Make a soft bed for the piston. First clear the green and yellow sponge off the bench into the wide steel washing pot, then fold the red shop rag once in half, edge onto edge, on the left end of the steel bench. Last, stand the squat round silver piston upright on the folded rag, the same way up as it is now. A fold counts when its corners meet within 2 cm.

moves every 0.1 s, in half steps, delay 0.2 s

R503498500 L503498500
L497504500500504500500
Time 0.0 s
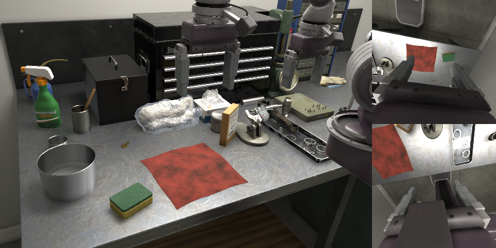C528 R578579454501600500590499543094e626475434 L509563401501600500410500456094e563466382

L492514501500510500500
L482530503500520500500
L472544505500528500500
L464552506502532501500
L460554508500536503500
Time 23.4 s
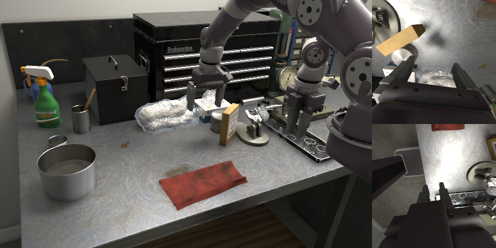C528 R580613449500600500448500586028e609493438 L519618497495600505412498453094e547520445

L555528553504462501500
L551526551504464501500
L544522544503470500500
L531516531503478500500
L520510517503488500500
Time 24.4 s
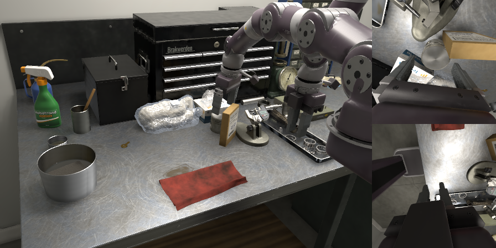C528 R580613449500600500448500586028e610493438 L536628515493600505439500421094e557537453

R548498514 L501534493
R567498522 L502548494
R575500526 L503552497
R569500524 L503550497
R551498517 L501538498
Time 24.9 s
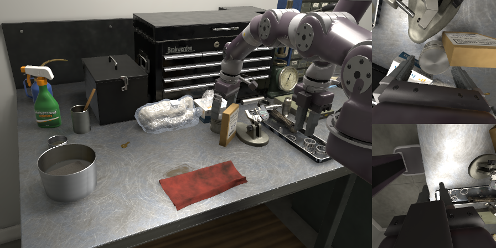C528 R591613453499600500448500586028e615490442 L536636514493600505439500421094e557546453

R528498507 L503522497
R510500501
hold
R501498498 L501496498500500500460
L501496498500500500460
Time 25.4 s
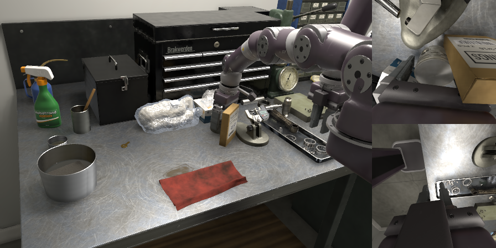C528 R599613456499600500448500586028e618489445 L536643514493600505439500421094e557552453

L501498498500500500460
L501498498500500500490
L501494496502500501490
L499478494503500500490
L493458489
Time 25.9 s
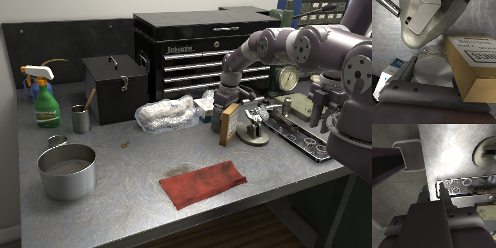C528 R599613456499600500448500586028e618489445 L536643514493600505439500421084e557551453

L472446468
L450446445
L437456426
L434468414497498500500
L444480404
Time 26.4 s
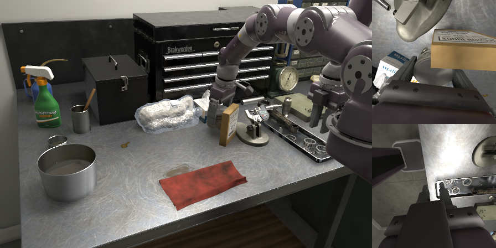C528 R599613456499600500448500586028e618489445 L528633506493600507439501421084e550532449

L458488397
L476496391
L489504389
L500508385
L504510386
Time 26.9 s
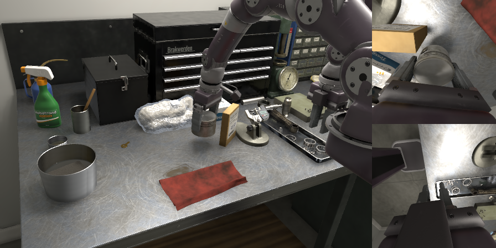C528 R599613456500600500448500586028e618489445 L516630480493600506440501420084e541517438

L505512387
L506514390
L506512393
L505510400
L504508420
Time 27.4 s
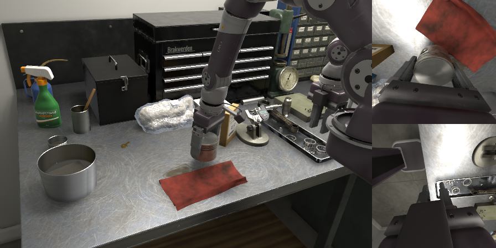C528 R599613456500600500448500586028e618489445 L516634451493600506440501420084e535511427

L503506443
L503500471
L502496491
hold
hold
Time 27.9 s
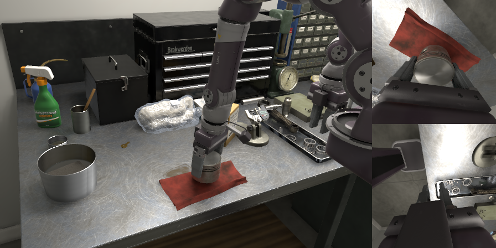C528 R599613456500600500448500586028e618489445 L517637435493600506440500420084e533511420

L503512497
L503524497
L501524498
L502516501
L503508500
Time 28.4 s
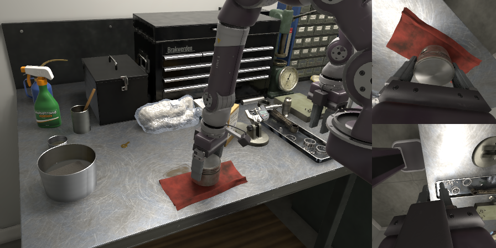C528 R599613456500600500448500586028e618489445 L517640435493600505440500420084e532516421

L504502498500502500511
hold
L504500498500500500500
hold
hold
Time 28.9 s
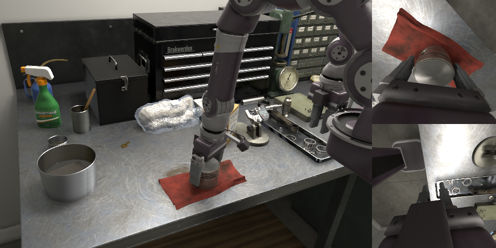C528 R599613456500600500448500586028e618489445 L517643435494600505439500421094e532517421

hold
L503496500
L504482498
L505464497
L507440495
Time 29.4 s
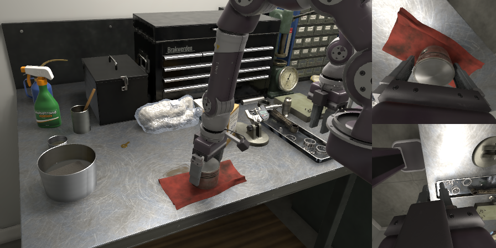C528 R599613456500600500448500586028e618489445 L517641435493600505439500421094e532516421

L513424490
L526420478
L541426464
L551440454
L554454454
